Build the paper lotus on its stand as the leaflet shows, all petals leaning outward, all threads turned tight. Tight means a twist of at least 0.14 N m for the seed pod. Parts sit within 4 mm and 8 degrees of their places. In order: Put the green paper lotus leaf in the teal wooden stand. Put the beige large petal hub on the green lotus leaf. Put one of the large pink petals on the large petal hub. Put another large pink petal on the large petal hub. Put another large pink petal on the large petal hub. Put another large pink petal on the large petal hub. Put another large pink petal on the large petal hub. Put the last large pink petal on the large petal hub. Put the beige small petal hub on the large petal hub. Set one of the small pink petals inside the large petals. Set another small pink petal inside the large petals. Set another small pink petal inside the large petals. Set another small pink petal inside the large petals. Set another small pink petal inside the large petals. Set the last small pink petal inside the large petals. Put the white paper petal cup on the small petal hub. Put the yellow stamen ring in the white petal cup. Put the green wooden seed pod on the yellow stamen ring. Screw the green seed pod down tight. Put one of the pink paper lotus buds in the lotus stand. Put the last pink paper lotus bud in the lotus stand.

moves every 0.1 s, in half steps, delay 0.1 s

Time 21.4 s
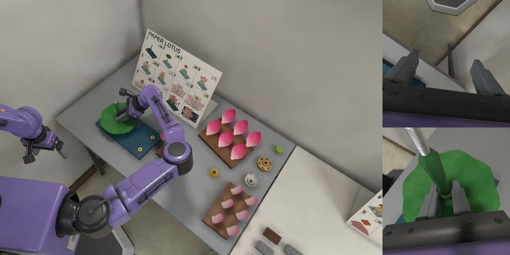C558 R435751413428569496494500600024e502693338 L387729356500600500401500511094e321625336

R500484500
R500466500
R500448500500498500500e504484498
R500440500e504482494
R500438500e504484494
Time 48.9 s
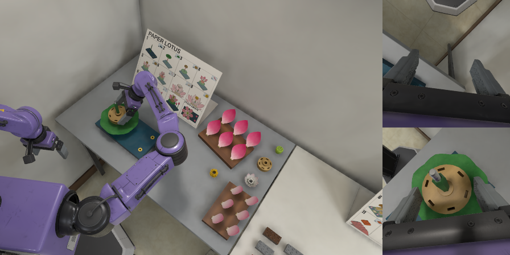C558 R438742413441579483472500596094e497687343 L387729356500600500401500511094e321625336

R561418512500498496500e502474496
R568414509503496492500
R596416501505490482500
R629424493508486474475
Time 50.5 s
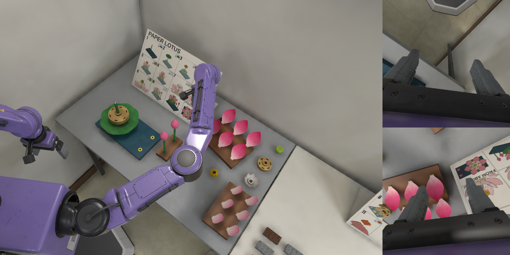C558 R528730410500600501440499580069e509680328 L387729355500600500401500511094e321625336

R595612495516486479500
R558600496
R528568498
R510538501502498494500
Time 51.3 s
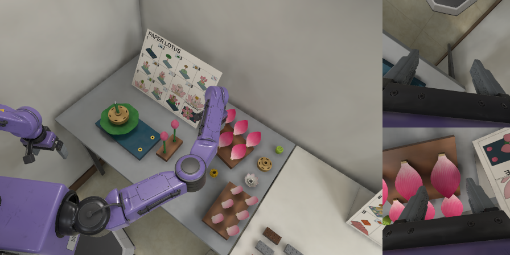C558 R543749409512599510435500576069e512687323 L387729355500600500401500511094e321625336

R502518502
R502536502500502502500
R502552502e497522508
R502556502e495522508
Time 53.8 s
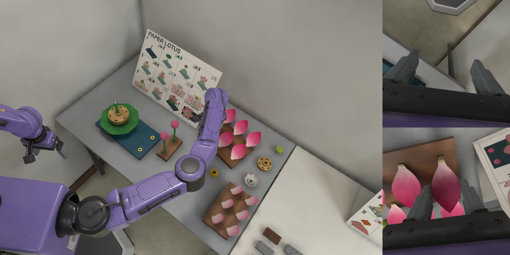C558 R542750409511599510436500577051e512688324 L387729355500600500401500511094e321625336

R352414520502514498500
R330422522500516498500
R320432523500518500500
R314440523500520500500e473464540
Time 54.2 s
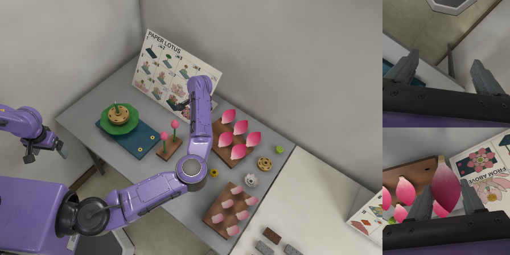C558 R523737412512599510441499581051e512683322 L387729355500600500401500511094e321624337

R310448523502520500500e467464548
R308454523502520500500e456462559
R308460523502518500500e445458568
R306468522500518500500e435458572
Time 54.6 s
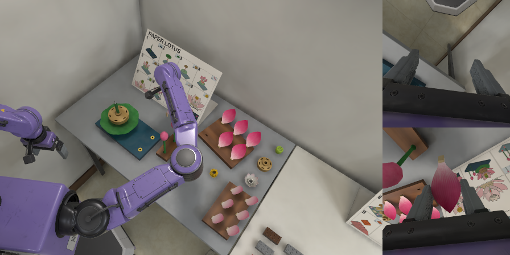C558 R495728415514599509450499586051e508678329 L387729355500600500401500511094e321625336

R314480521500518500500e427462575
R328496520500518500500e425470571
R365514517502514502500
R411534510
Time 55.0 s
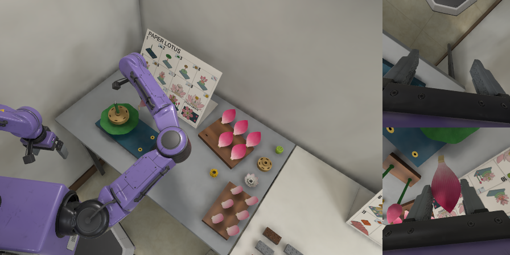C558 R466724418515598508458499591051e497671340 L387729355500600500401500511094e321625336

R454540505502504502500
R482532501
hold
hold
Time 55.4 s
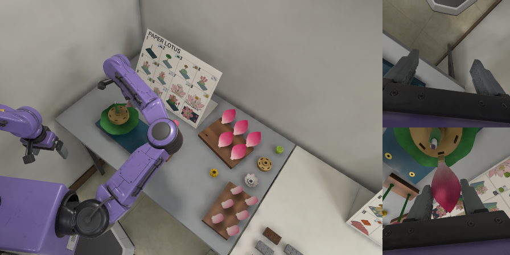C558 R455729420515598508462498592051e492671345 L387729355500600500401500511094e321625336

hold
hold
hold
R502502500498502498500
R502506500496504496500
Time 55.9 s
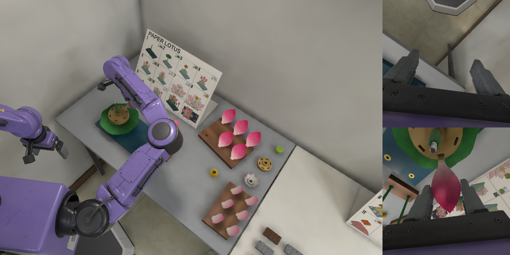C558 R455730420515599508462498592051e492672345 L387729355500600500401500511094e321625336

R502510500
R500512500
R500516500
R500518500
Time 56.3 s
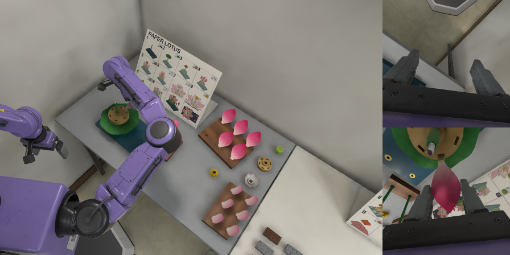C558 R455731420517598506464500593051e491672346 L387729356500600500401500511094e321625336

R500520498
R500520500
R500518500
R498516500500498500500e502514502
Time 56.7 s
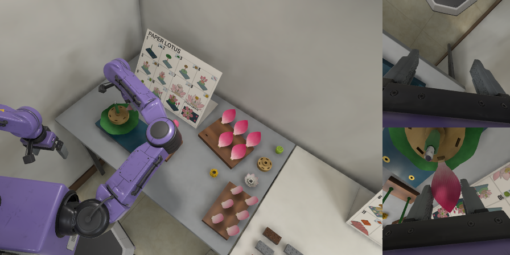C558 R455734420517598506464500593051e491672346 L387729355500600500401500511094e321625336

R498510500
hold
hold
hold
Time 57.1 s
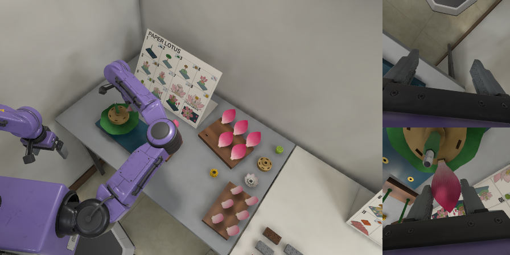C558 R455736420517598506463500593051e491674346 L387729355500600500401500511094e321625336

R500500500500500500515
hold
hold
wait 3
R500474500
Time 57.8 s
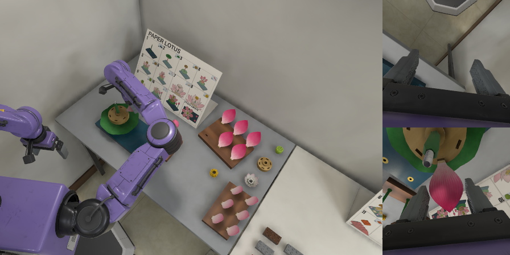C558 R455736420517598506463500593066e491674346 L387729355500600500401500511094e321625336

R502448500
R508422499
R521414493500498500500e507468482
R555418484500496500500e528478466
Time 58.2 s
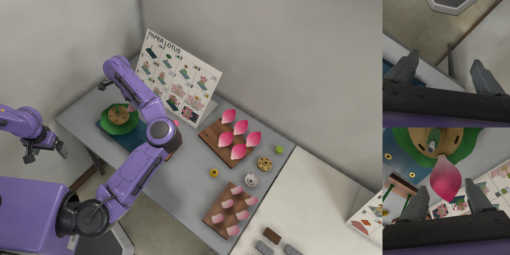C558 R455729420517598507463500593066e491671346 L387729356500600500401500511094e321625336

R596428475500492500500e552490448
R637448466498488502500e571504427
R659464459498484502503e576516421
R672482456498484502500e576530413
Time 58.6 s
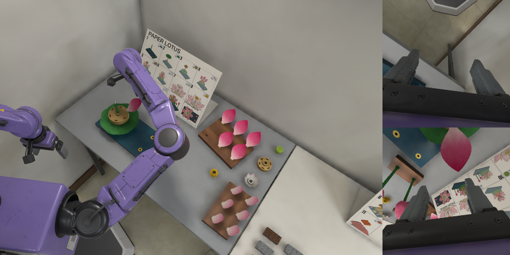C558 R469718416516598507459500591066e497669339 L387729356500600500401500511094e321625336

R676496454500484500500e570536413
R676508454500484500500e560538420
R676518452498484500500e552540421
R676526454498484500500e541538431
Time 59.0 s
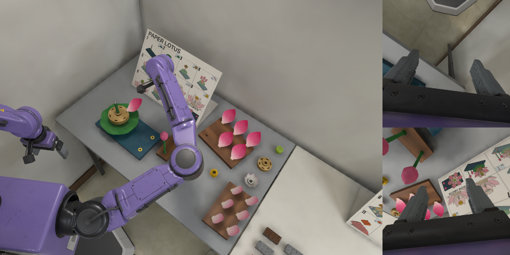C558 R496717410514599509451499587069e508674326 L387729355500600500401500511094e321625336

R674534454498484500500e535540436
R672544454498484500500
R668550456500484500500
R666564455500484500500
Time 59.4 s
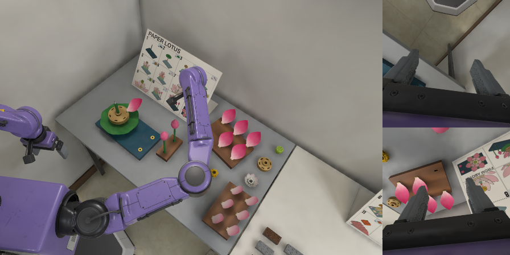C558 R523722403513599509443500582069e514680316 L387729355500600500401500511094e321625336

R659576457500486500500
R645594460498486500500
R625608467498488500500
R590608476
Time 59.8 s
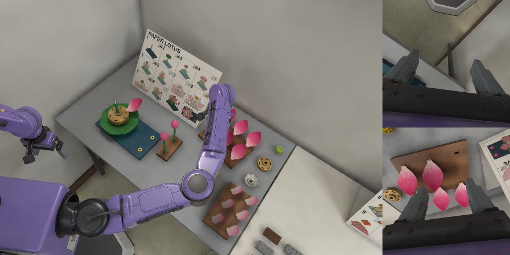C558 R547734396511599510437499578069e517684311 L387729355500600500401500511094e321625336

R557596486500494498500
R528564494
R510534499
R502512500
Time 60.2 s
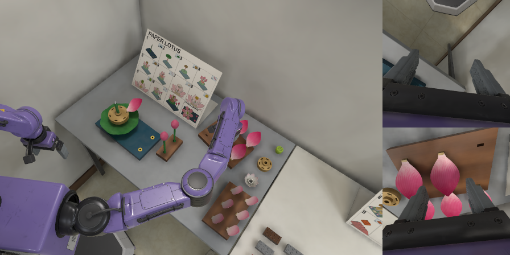C558 R557748394511599510434500575069e516687312 L387729355500600500401500511094e321625336

hold
hold
hold
R500518500500502500500
R500536500500504500500e500516500
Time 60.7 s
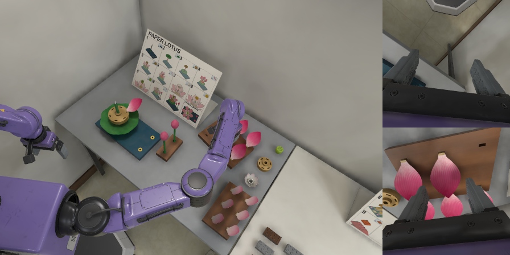C558 R557749394511599510434500575069e516687312 L387729355500600500401500511094e321625336

R500552500
R500554500
R500540500
R498522500
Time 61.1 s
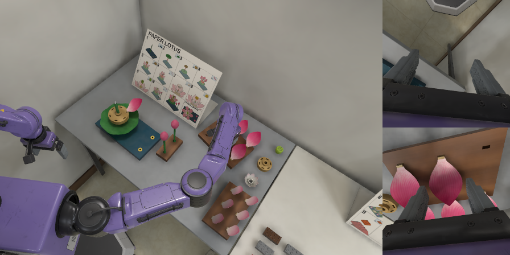C558 R557755394511599509436500576069e516690313 L387729355500600500401500511094e321625336

hold
hold
hold
R500500500502500500481
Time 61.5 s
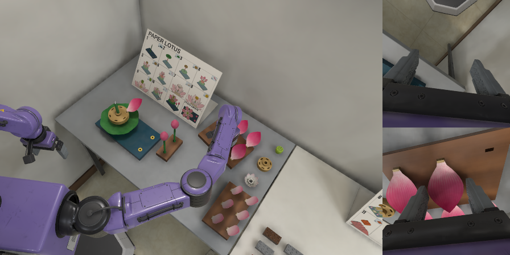C558 R557758394512599509436500576069e516690313 L387729355500600500401500511094e321625336

hold
hold
R500500500500500500500
hold
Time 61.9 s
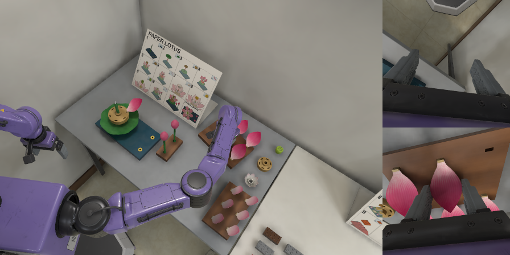C558 R557758394511599510436499576053e516691313 L387729355500600500401500511094e321625336

hold
hold
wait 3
R500486500
R500460500500500500496
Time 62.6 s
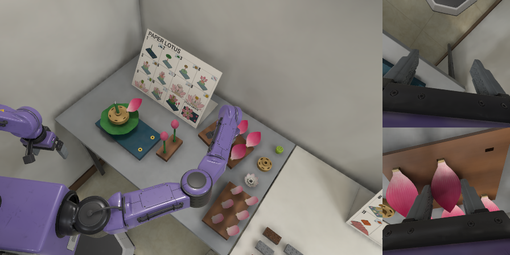C558 R557758394511599510436500577052e516691313 L387729355500600500401500511094e321625336

R492424501500498500509
R478392504500492500500
R451370511500482500497
R421360518500470500500
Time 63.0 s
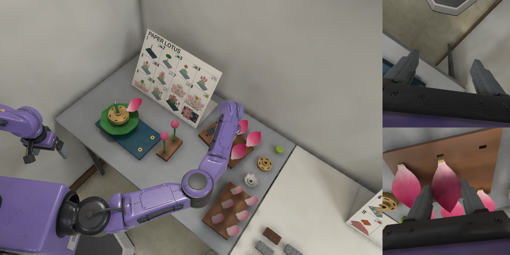C558 R556750394511599510435499576051e517688311 L387729356500600500401500511094e321625336

R392360526500460500500
R372368531500452500500
R355378534500446500500e495474516
R345388537500442500500
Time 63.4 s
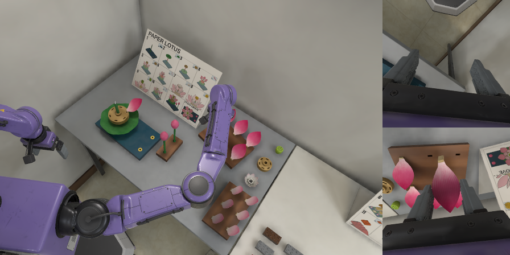C558 R542729397509599513422499563049e517683309 L387729355500600500401500511094e321625336

R337398539500440500500
R333408540500438500500
R327414540500436500500
R323422540500434500500e470466560
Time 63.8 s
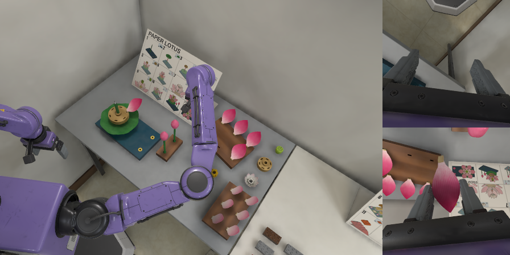C558 R518712403505599516407499536048e515679313 L387729355500600500401500511094e321625337

R321430540500432502500
R319438541500432502500
R317448541500430502500
R315456543500430502500e438466582
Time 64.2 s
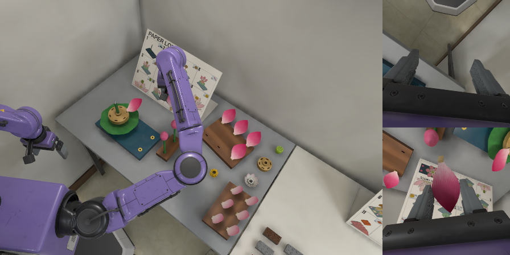C558 R491701409500599516400499502048e510673323 L387729355500600500401500511094e321625336

R313470541500430502500e432476585
R311482543500430502500e421486591
R311502541500430502500e418496586
R315524541502430502500e414506586
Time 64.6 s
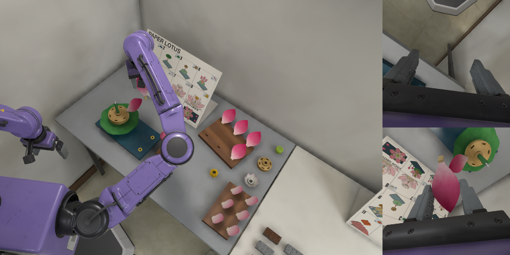C558 R463695416493599515406499465048e500668336 L387729355500600500401500511094e321625336

R323552538502434502500e416524580
R339584535502440502500e423542573
R366618529502450502500e440562560
R400646523502462502500e461576543
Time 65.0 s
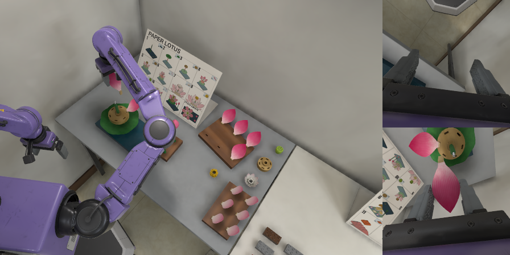C558 R435700422488599511425498434048e487670349 L387729355500600500401500511094e321625336

R435652513502476502500e480578529
R465636508502486500500e497570512
R486602503e504550504
Re504532502
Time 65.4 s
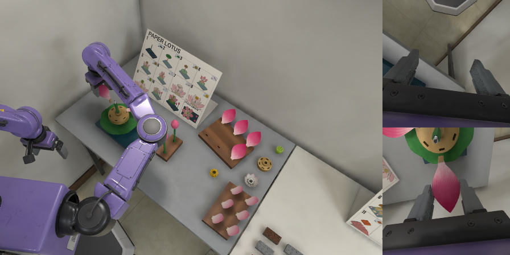C558 R422722425486599509437498422048e481681355 L387729356500600500401500511094e321625336

R500528500
hold
hold
hold
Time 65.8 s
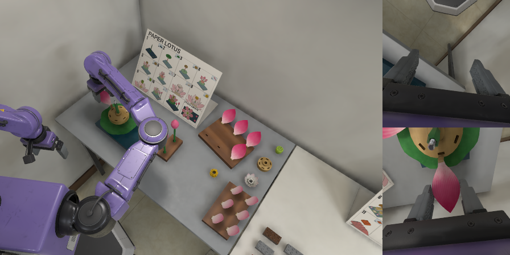C558 R421730425486598510438499422048e482685355 L387729355500600500401500511094e321625336

hold
R500502500502504500500
R500504498506506500500
R500508498506506500500
R500512498
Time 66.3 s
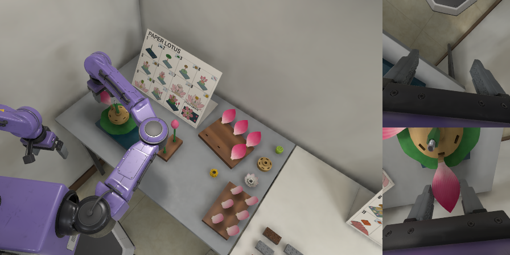C558 R421730425486598511437499422048e482685354 L387729355500600500401500511094e321625336

R500516500
R500518500
R500520500
R500520498
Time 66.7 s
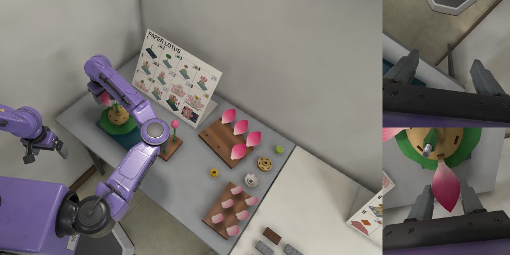C558 R421732425486598513436501423048e483686354 L387729355500600500401500511094e321625336

R500520498
R500516498500498500500
hold
R500506500
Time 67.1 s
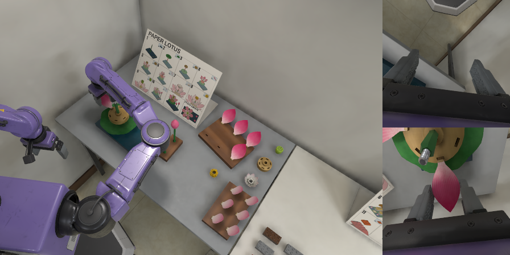C558 R421735424486598513436501423048e484687354 L387729355500600500401500511094e321625336

hold
hold
hold
R500500500500500500518
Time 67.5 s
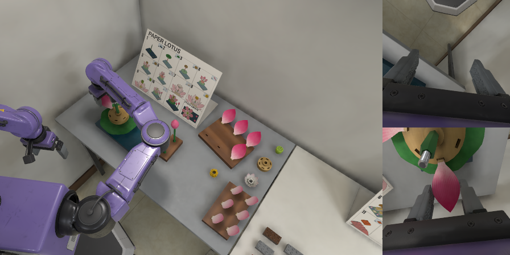C558 R421736424486598513436501423048e484688354 L387729355500600500401500511094e321625336

hold
hold
hold
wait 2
R500472500
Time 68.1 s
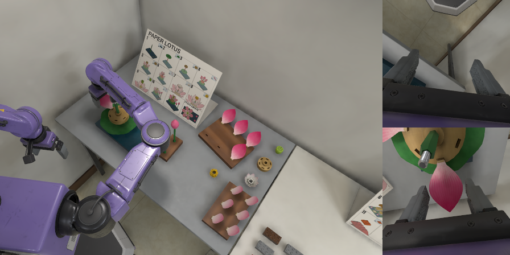C558 R421736424486598513436501423066e484688354 L387729355500600500401500511094e321625336

R500446498e496478502
R499422490498500498500e494464502
R498412476494500496500e496452496
R498400444489498487500e494434494
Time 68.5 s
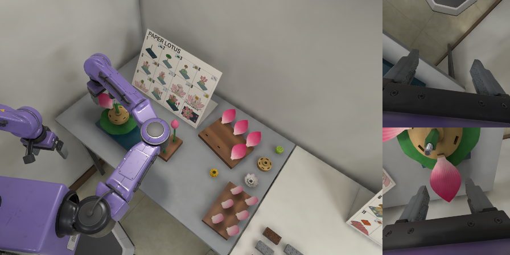C558 R421728424486598512436501423066e483685354 L387729355500600500401500511094e321625336

R496392416483496481500e495420488
R497402404479496479500
R496424412481496479500
R498454438
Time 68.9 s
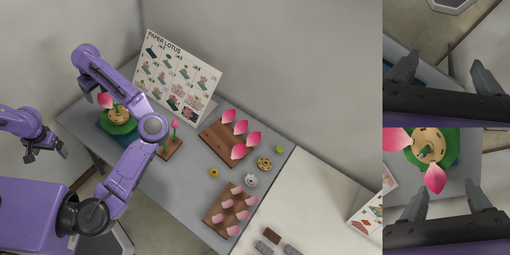C558 R421713412495600505438500422066e483675352 L387729355500600500401500511094e321625336

hold
hold
hold
R500500498498500500500
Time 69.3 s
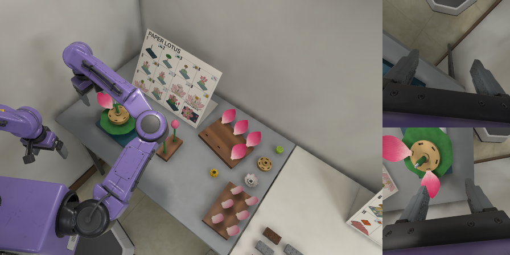C558 R421709406499600501438500421066e482668351 L387729355500600500401500511094e321625336

hold
R500500500
B500500499
B500500491
B500500476
R502500498 B500500458
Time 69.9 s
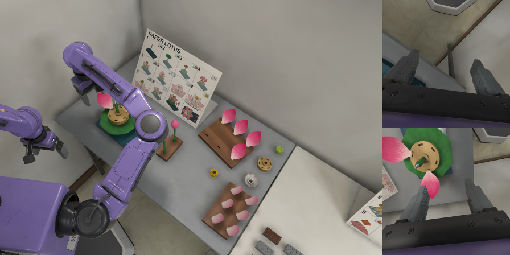C558 R421709406500600500438500422066e482668350 L387729355500600500401500511094e321625337

R506500498 L504500498 B500500443
B500500432
B500500426
B500500425
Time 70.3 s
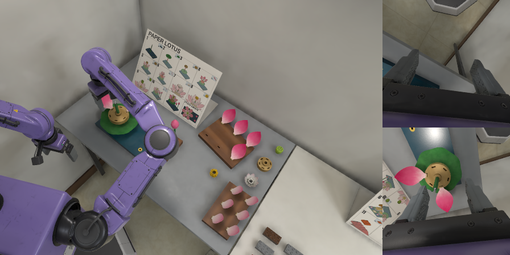C558 R439709400500600500427500431066e492668335 L398729354500600500403500525094e330625345

B500500429
B500500438
B500500450
B500500466
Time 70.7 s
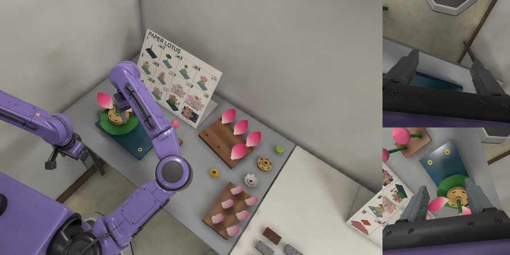C558 R462709386499600500415500447066e500668313 L412729350500600500410500544094e344625354

B501500484
R496500502 L498500502 B507500494
R496500504 B520500494
B536500486
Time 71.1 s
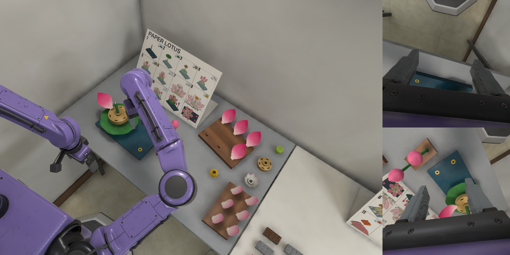C558 R469709381499600500412500452066e503668306 L417729348500600500413500550094e349625357

B550499480
B559499475
B563498474
R500500498 B561499475
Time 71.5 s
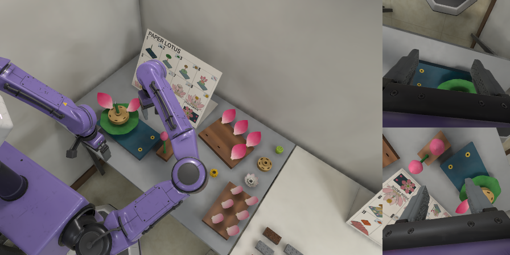C558 R482709393500600500410500457066e513668316 L429729362500600500416500554094e362625374

L498498498 B555499478
B544499484
B530499487
R496496496
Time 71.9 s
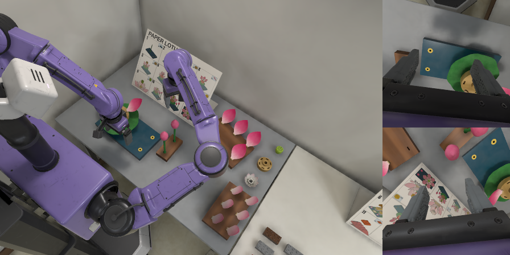C558 R501709406499600500407499463066e526668326 L446729379500600500419500559094e380625394

hold
hold
hold
hold
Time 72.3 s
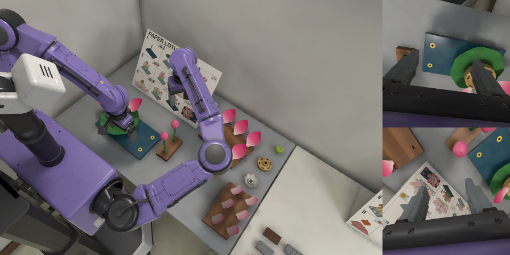C558 R503709407500600500407500463066e528668328 L448728380500600500420500560094e382625397

hold
hold
hold
R524498508504516500500 L497474514500490500500e481504519
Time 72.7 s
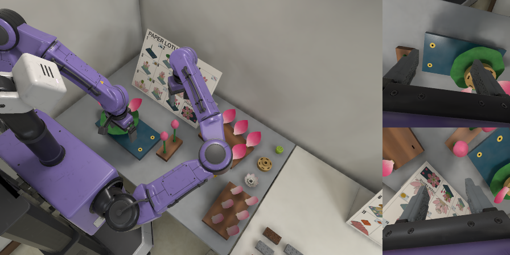C558 R504709407499600500407500463066e528668328 L449729380500600500420500560094e382625397

R553502518508534503503 L499452536500478500500e460510533
R596508533514558503500 L501428578500452500500e438516550
R627514541520578503500 L498422618500428500500e433518547
R651522549524590500500 L493426650500408500500e435520546
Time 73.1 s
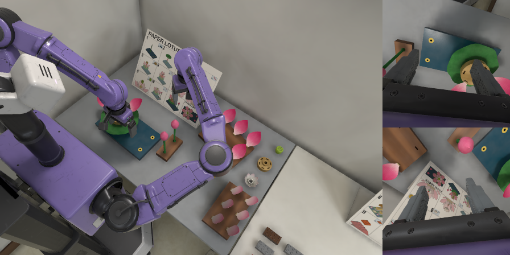C558 R509709409499600503403500476069e529669327 L449723384500600500415500552094e378626401

R663534552524598498500 L492436668500396500500e450516531
R667550550525598494500 L492448674500392500500e471508516
R665568548523598492500 L494456678500390502500e492502503
R655590543521590489500 L494462678502390502500e510500499
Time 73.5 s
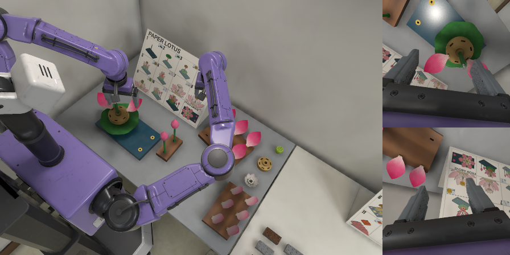C558 R533713417504599515403500525069e531672326 L448713408500600499400500504094e369629407

R640610538519582487500 L493466680502390502500e526502502
R614632532515566487500 L493472680502390500500e540506507
R587642524511550489500 L493478680502390500500e551512514
R555634516509532493500 L491484680502390500500e567518517
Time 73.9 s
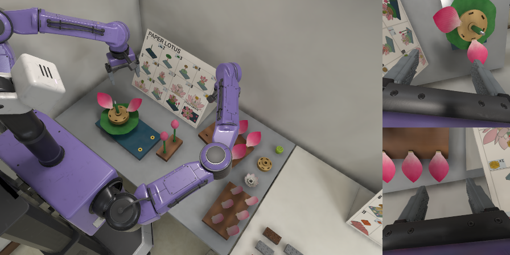C558 R555729423517597519424500565069e530679330 L447707435500600499414499449094e371629408

R532610508504518494500 L494488678502390502500e576530525
R514572503 L494496676504390502500e582544536
R504538500 L494504668504396500500
L494518642504412500500
